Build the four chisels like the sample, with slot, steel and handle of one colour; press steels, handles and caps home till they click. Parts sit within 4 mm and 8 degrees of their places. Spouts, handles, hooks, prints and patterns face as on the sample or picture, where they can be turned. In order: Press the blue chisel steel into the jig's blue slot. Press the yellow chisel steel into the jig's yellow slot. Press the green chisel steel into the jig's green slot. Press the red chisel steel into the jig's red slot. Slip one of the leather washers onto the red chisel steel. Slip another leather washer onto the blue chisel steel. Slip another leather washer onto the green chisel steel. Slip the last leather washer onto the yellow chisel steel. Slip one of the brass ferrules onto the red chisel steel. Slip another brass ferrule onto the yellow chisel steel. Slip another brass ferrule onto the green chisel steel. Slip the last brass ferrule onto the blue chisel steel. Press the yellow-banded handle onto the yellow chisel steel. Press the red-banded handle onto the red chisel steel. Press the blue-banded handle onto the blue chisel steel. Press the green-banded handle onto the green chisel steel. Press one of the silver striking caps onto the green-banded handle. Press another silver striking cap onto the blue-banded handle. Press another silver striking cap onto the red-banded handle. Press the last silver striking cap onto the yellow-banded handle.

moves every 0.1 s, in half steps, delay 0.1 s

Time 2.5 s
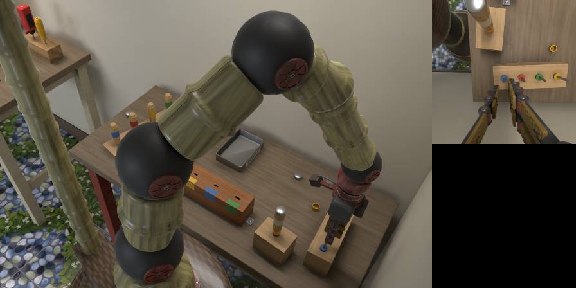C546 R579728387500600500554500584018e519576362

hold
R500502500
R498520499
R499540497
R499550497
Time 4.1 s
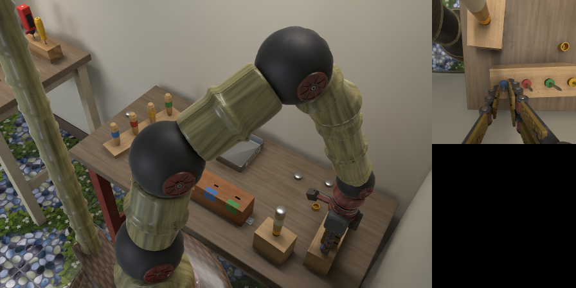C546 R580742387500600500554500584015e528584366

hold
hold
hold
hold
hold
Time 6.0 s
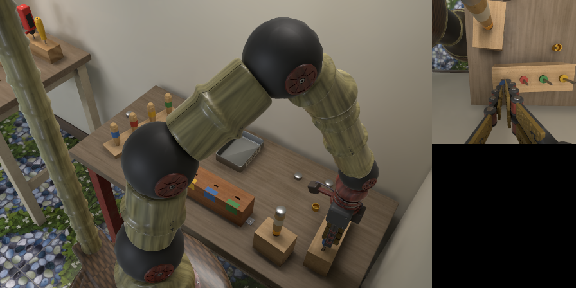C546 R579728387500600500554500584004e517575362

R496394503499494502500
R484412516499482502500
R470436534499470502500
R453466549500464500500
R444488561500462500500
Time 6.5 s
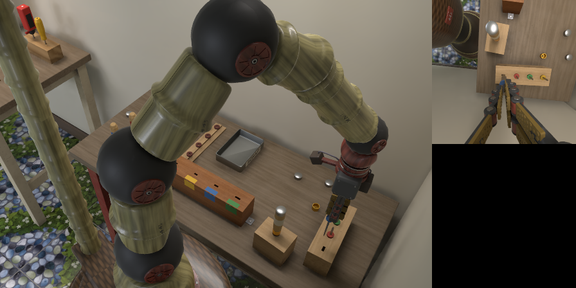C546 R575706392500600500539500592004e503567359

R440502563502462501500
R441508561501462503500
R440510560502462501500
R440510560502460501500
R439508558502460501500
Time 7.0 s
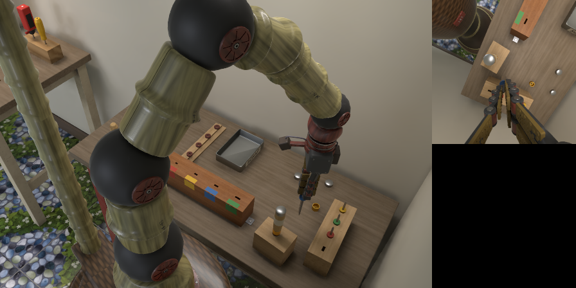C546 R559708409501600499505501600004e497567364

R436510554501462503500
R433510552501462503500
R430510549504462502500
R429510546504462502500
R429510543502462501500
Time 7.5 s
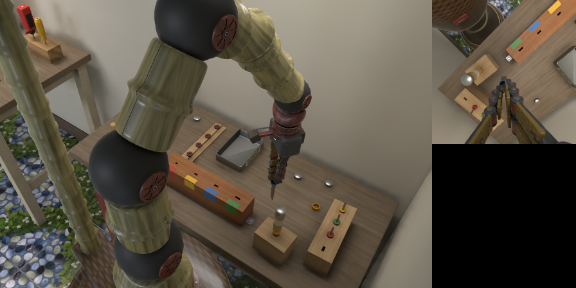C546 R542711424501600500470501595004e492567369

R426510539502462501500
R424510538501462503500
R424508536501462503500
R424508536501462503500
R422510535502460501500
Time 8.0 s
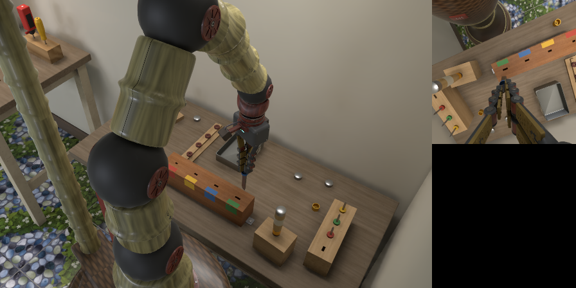C546 R524714435501600499441501581004e488568373

R426510535502462501500
R439508528501470503500
R455504519501478503500
R477500508501488503500
R493498501
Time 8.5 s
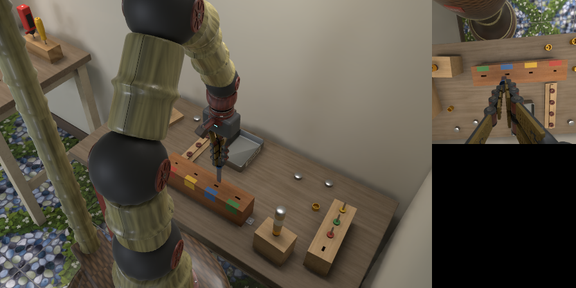C546 R505717444501600499419501559004e483569378

R499498497502500501500
hold
R499496497
hold
hold
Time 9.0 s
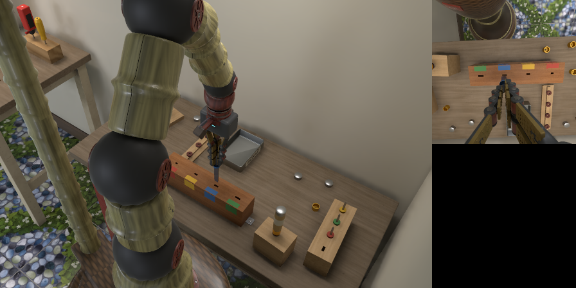C546 R505717444500600500419500558004e483569378

R502496496
hold
hold
hold
R498512499
R497524501
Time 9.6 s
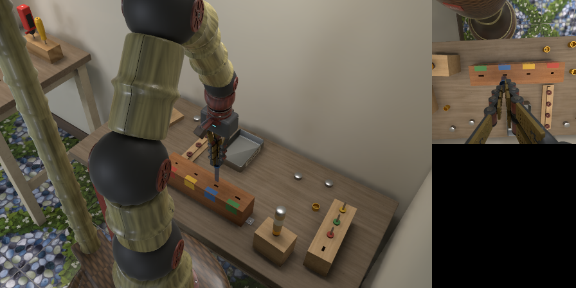C546 R505717444500600500419500558004e483569379

R497526501
R500518500
R500514496
R500510496
R500504496
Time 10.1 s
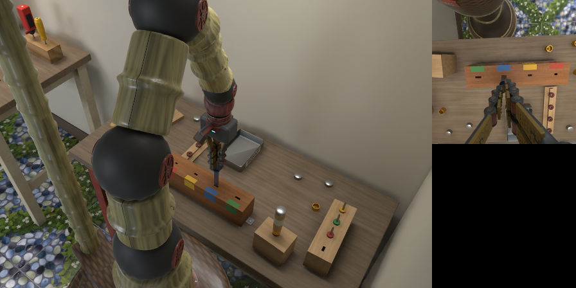C546 R505723444500600500419500558004e484572383

hold
hold
R499514497
R499532497
R499544497
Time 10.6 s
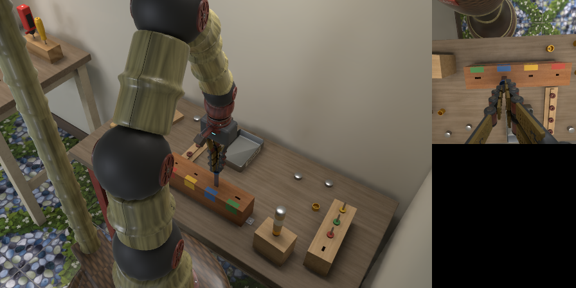C546 R505726444500600500419500558004e485574386

R499544497
R499544497
R500542496
R498534495
R498524495
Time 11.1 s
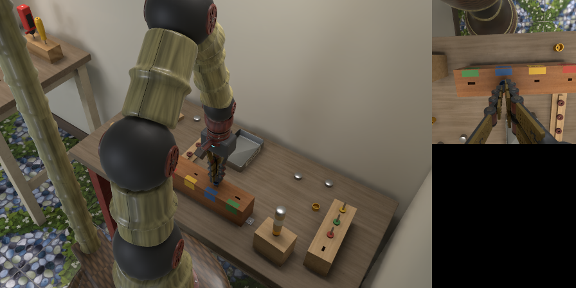C546 R505739445500600500419500558004e488580394

R498520495
R498520492
R499520490
hold
hold
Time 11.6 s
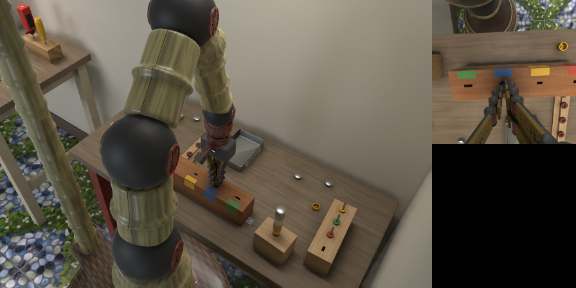C546 R505741445500600501419500558004e489581396

R499508493
R498496495500500500512
R500494496
hold
hold
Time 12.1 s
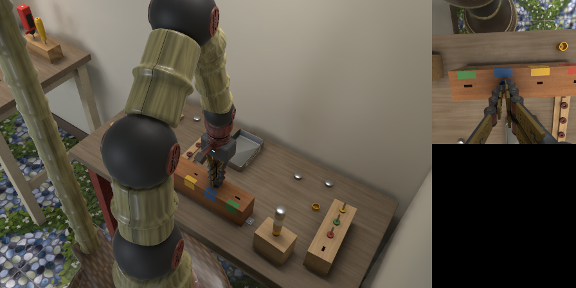C546 R505741445500600500419500558004e489581395

hold
R500494496
hold
hold
R499492497
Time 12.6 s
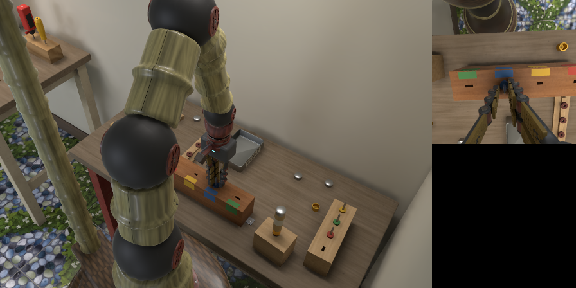C546 R505741444500600500419500559018e489581395

R499474497
R499452497500502500500
R501426498500506500500
R509414496500514500500
R534424489500524500500
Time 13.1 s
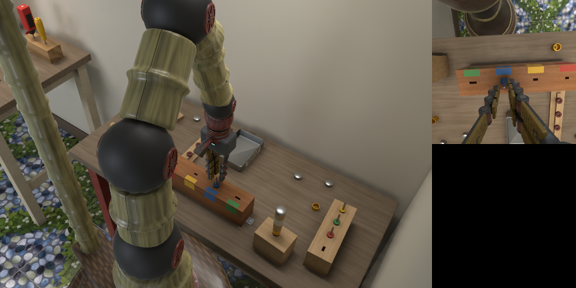C546 R505732444500600501420500560018e486575388

R557446483499532502500
R575472479497536501500
R583490477498538499500
R584502475498538499500
R582504474498538499500
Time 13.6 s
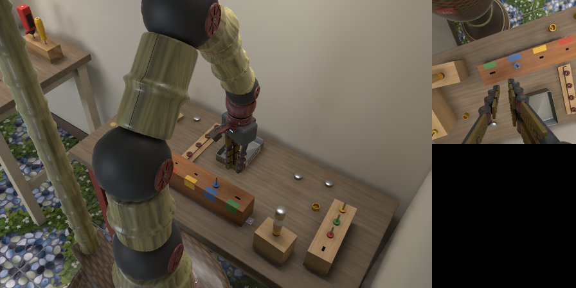C546 R523720440499600500443499582018e492571380

R582506474499538497500
R585508473499538497500
R585506473501536498500
R584506475501536498500
R584506475499538497500
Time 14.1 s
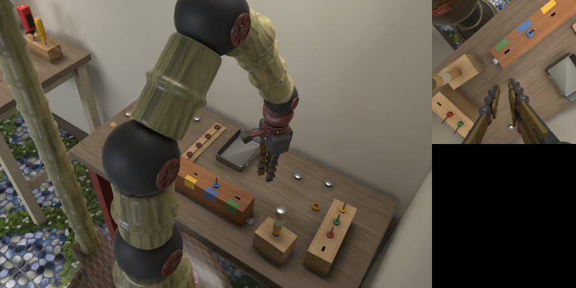C546 R543722434499600500471499596018e501574380

R584508475499538497500
R586506476499536497500
R584506475499536497500
R584506475499538497500
R584506475499538497500
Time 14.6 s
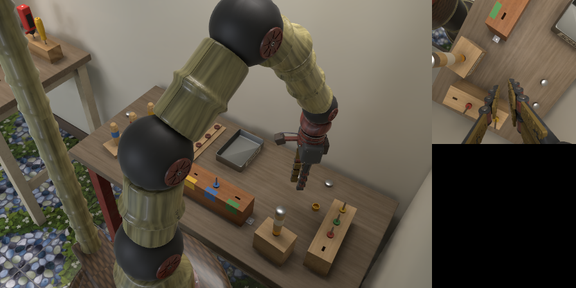C546 R568725428499600500509500600018e516579380

R584506475501538498500
R584506475501536498500
R584506475498536499500
R580506475498536499500
R563506480501528498500
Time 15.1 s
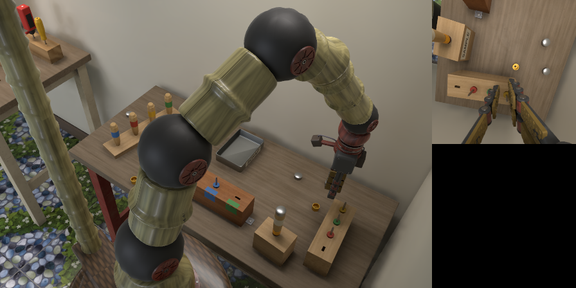C546 R591727422499600500542501591018e529586379

R544502485501520498500
R523498492499510497500
R506496497499504497500
hold
hold
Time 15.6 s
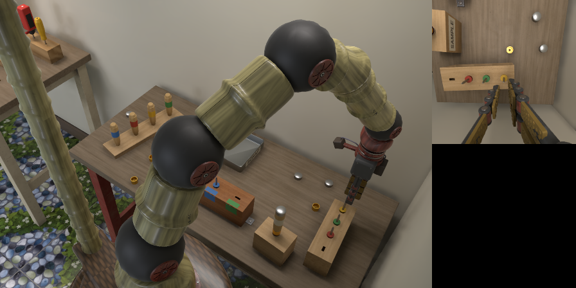C546 R600728419500600500554500584018e532588379

hold
R498498499
hold
R496498500
hold
hold
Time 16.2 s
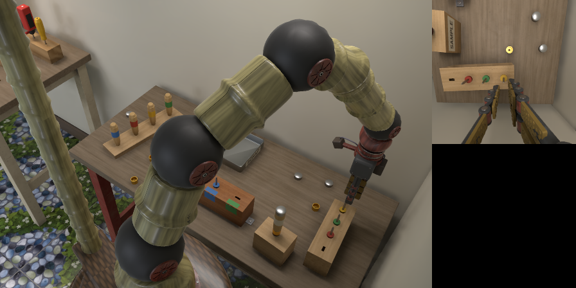C546 R600728419500600500554500584018e532588379

hold
R499518497
R499540497
R497552496
R498546499
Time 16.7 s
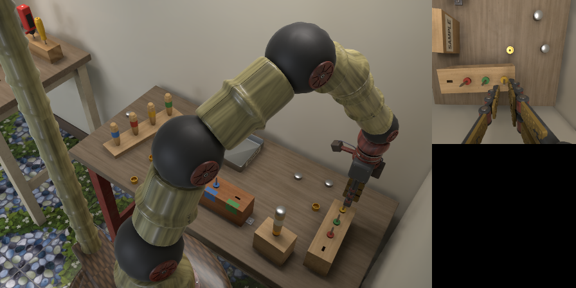C546 R600734419500600500554500584018e535592381

R496536498
R498520499
R497508496
hold
hold
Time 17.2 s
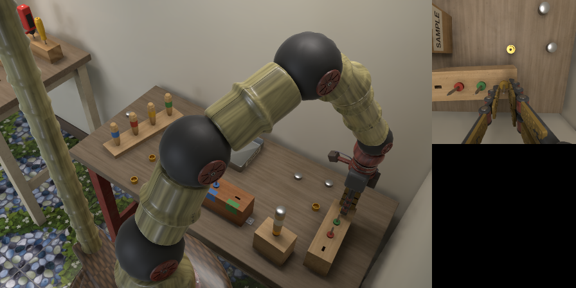C546 R599742419500600500554500584018e537595382

R500496500500500500482
hold
hold
hold
hold
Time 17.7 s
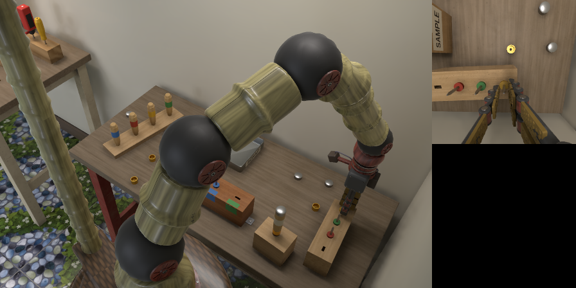C546 R600742419500600500554500584014e538595382

hold
hold
hold
hold
hold
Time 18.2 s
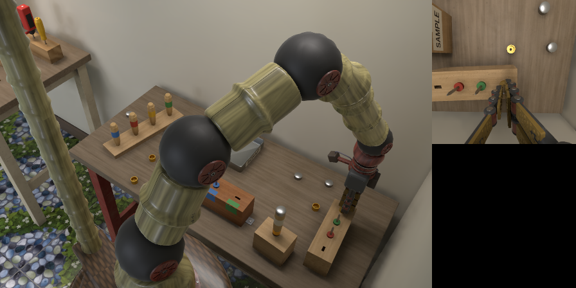C546 R600742419500600500554500584005e538595382

hold
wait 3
R499494497
hold
hold
hold
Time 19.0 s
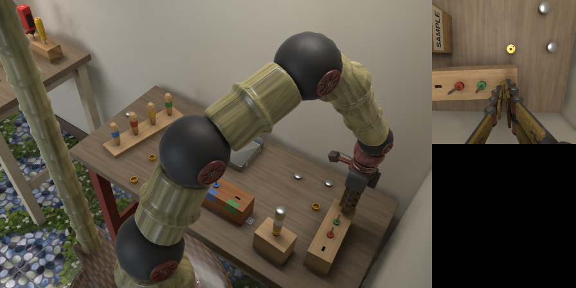C546 R600741419500600500554500584004e537595382

R498476499
R498450499
R498420499
R496404498
R498396499500498500500
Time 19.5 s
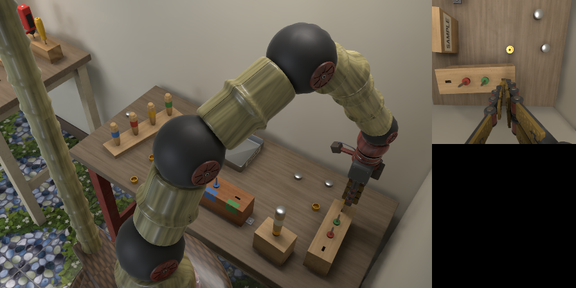C546 R599727419501600500554500584004e531587378

R495400502499494502500
R471420507499484502500
R445442518500474500500
R418468526500468500500
R406482531499466502500
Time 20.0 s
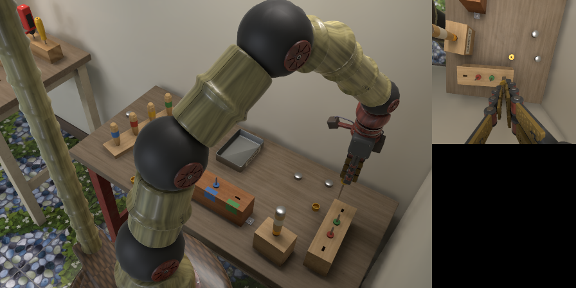C546 R589708423501600500538499592004e518577375

R401492530499464502500
R401492530501464503500
R400494530501464503500
R400494530501464503500
R401494530501464503500
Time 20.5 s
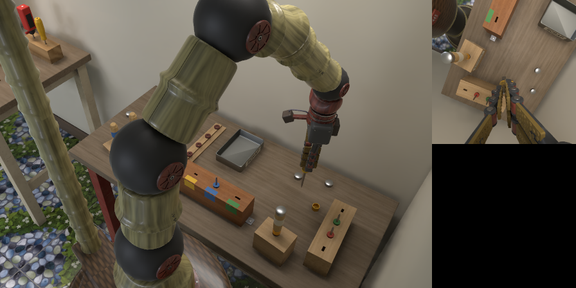C546 R562707432501600500506500600004e504571375

R403492531501464503500
R404492530502464501500
R402494529502464501500
R400494530501464503500
R401494530501464503500
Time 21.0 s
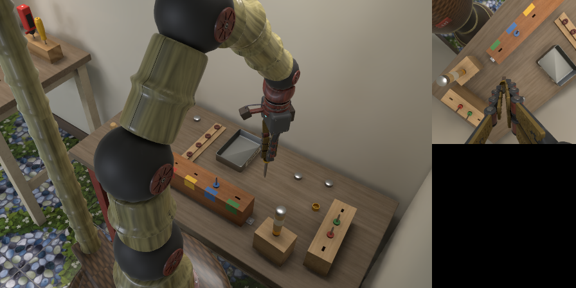C546 R538706440501600500476500597004e493568374

R401494530501464503500
R403492531501464503500
R401492530501464503500
R401494530501464503500
R401500530501464503500
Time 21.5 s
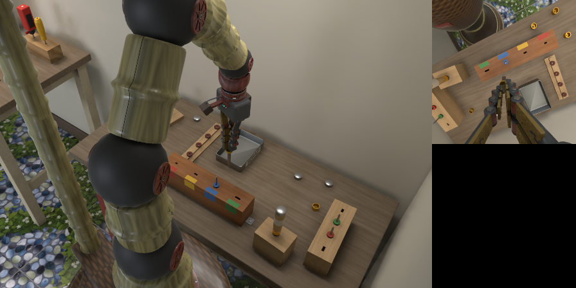C546 R509705449501600500442501582004e482567375

R406508531501466503500
R417528527501466503500
R431544522501468503500
R457548513501474503500
R482540504502482501500
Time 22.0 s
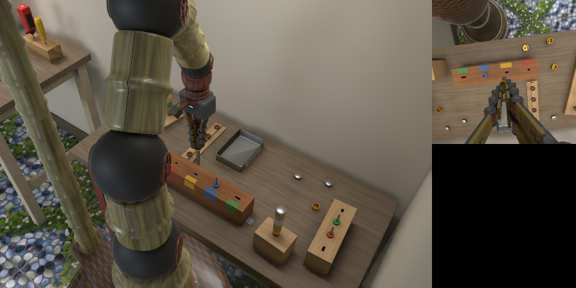C546 R489714456500600499421501561004e477570383

R496522498
hold
hold
hold
hold
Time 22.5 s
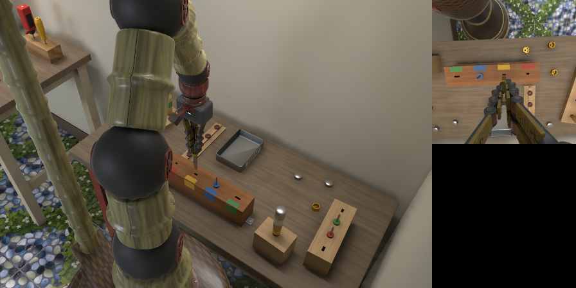C546 R489717456500600500419500559004e477571385

R499512497
R499526497
R499528497
R499518497500498500500
R499512497
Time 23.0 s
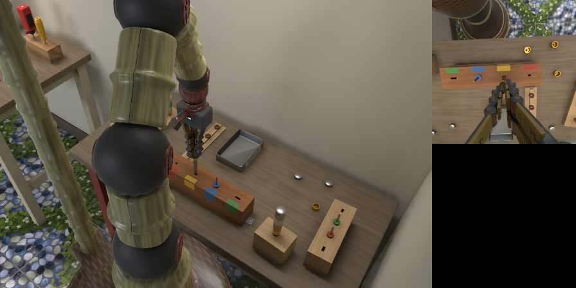C546 R488723456500600500419500558004e478574389

R500510496500500500500
R500506496
hold
R499496497
hold
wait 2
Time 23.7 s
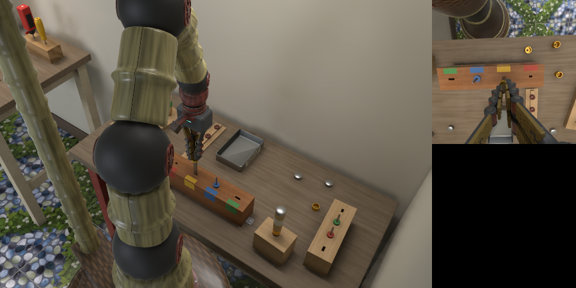C546 R488724456500600499419500558004e478574390

hold
hold
R500496496
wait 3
R501514498e504508523
R501532498e507516533
R499542497e507524538
R500544496e508526536
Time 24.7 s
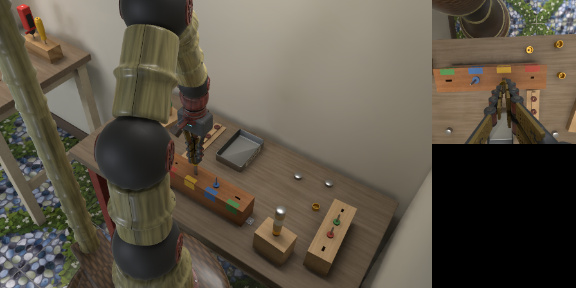C546 R489731456500600499419501558004e479577395

R500542496e506528535
R500540496e506528535
R498534495e506524531
R498526495
R499520493
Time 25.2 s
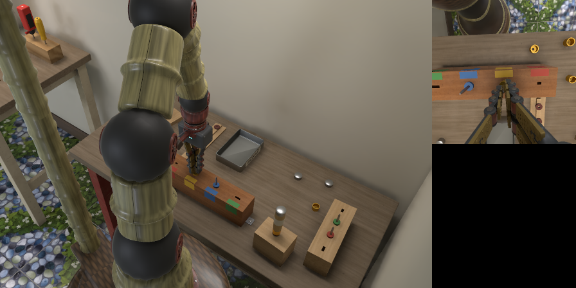C546 R488741456500600499419500558004e480582402

R500520491
R499520490
hold
hold
R499508493
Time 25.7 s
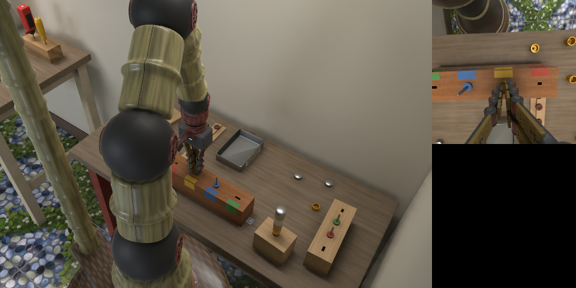C546 R489741456500600500419500558004e480583403

R500498496500500500512
R500494496
R500494496500500500500
hold
hold
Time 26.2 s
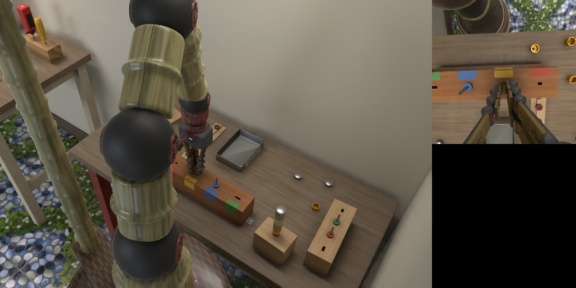C546 R489741456500600500419500558018e480583402

hold
R499492497
R499474497
R500450496
R505422496500506500500
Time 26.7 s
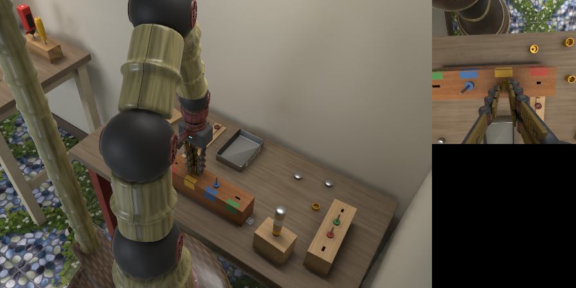C546 R489736456500600500419500558018e480580398

R513408493500514500500
R537422482500524500500
R566448467500534500500
R586476460498538499500
R592494457498538499500
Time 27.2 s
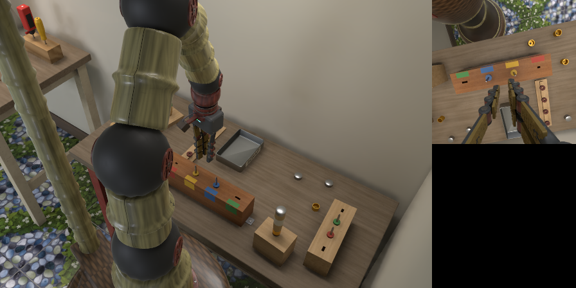C546 R501720450500600500435500576018e483571384

R595504456498538499500
R594506453498538499500
R594506453499538497500
R594506453499538497500
R594506453499538497500
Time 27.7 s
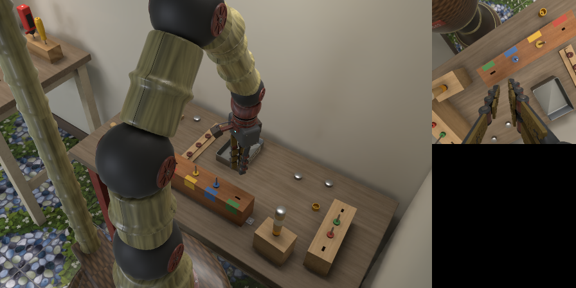C546 R526722439499600500465500594018e493572381

R595506456499538497500
R595508456499538497500
R594508453499538497500
R594506453499538497500
R594506453499538497500
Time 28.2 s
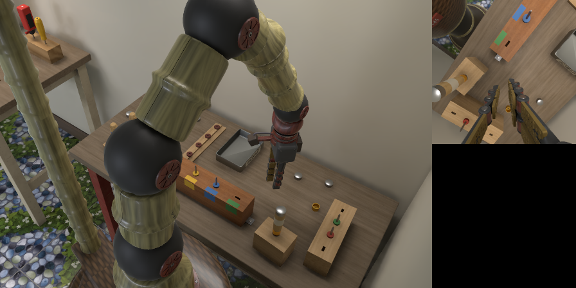C546 R551724427499600500499500600018e505575378

R596508454499538497500
R596508454498538499500
R595506456498538499500
R595506456499538497500
R593506455499536497500
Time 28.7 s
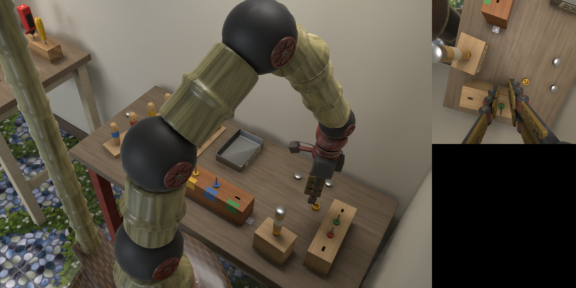C546 R574726417499600500530500595018e516578376

R587506457499534497500
R569504465499528497500
R547502476499520497500
R525500488499510497500
hold
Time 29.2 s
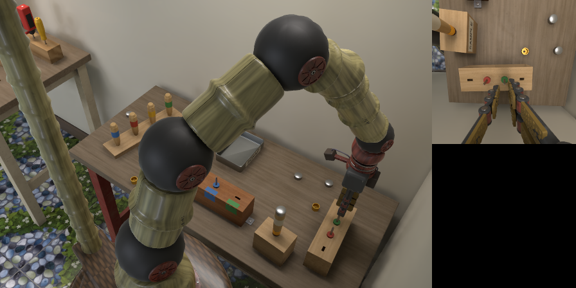C546 R593728408499600500553500585018e528583373

hold
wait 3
R498498499
hold
hold
hold
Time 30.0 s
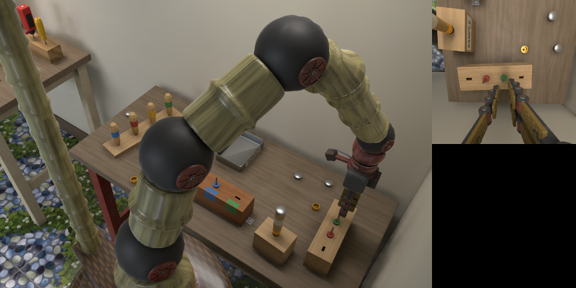C546 R593728409500600500553500585018e528584373

R498518499
R498540499
R496552498
R499548497
R497536496
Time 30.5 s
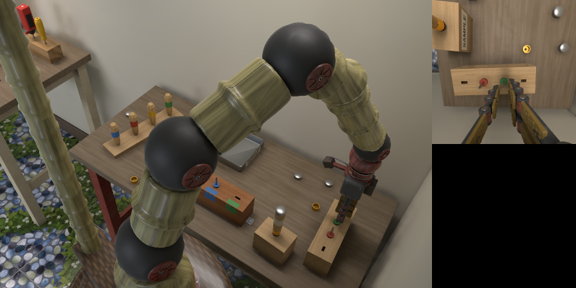C546 R593738409500600500553501585018e533589376

R499520497
R498506499
R498500499
hold
R498498499500500500482
hold
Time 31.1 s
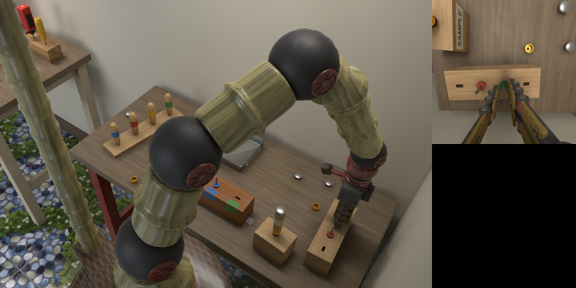C546 R593742409500600500553500585018e534591377

hold
hold
hold
hold
hold
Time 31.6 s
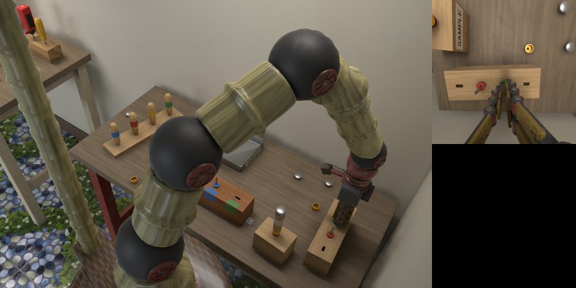C546 R593742409500600500553500585005e534591377

hold
hold
hold
hold
hold
R499472497
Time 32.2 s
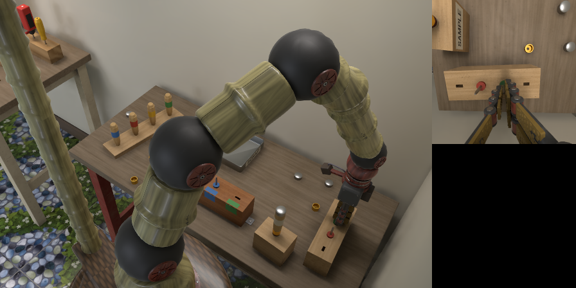C546 R593742409500600500553500585004e534591377

R499446497
R498416499
R496400498
R498396499500498500500
R496408500499494502500
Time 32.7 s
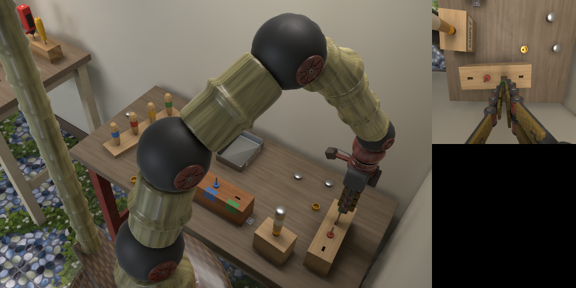C546 R593721408501600500553499585004e524580371

R480430507499480502500
R463452514500468500500
R445476518500464500500
R435490519501462503500
R433500518501462503500
